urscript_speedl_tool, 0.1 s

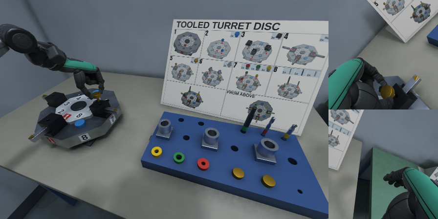R 472 77 85, -1 100 0, 67 0 74, 96, tips 15 -12 123, 21 106 124, 4 106 125, -13 107 122, -28 104 102. L -252 257 407, 0 100 0, -54 0 -84, 12, tips 16 -28 125, 16 -64 125, 6 -45 63, -10 -43 56, -22 -41 51. Base. Head 17 32. Camera 383, -3 65 76, 100 5 0

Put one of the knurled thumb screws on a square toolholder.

speedl(in_tool([0.000, 0.000, 0.000, 0.00, 0.00, 0.00]), a=5) # right
rq_move(0) # right
set_thumb([0.000, 0.000, 0.000]) # right
set_index([0.000, 0.000, 0.000]) # right
set_middle([0.000, 0.000, 0.000]) # right
set_ring([0.000, 0.000, 0.000]) # right
set_little([0.000, 0.000, 0.000]) # right
speedl(in_tool([-0.003, -0.005, 0.022, 0.00, 0.00, 0.00]), a=5) # left
rq_move(255) # left
set_thumb([0.000, 0.000, 0.000]) # left
set_index([0.000, 0.000, 0.000]) # left
set_middle([0.000, 0.000, 0.000]) # left
set_ring([0.000, 0.000, 0.000]) # left
set_little([0.000, 0.000, 0.000]) # left
set_base([0.000, 0.000, 0.00])
set_head([0.00, 0.00])
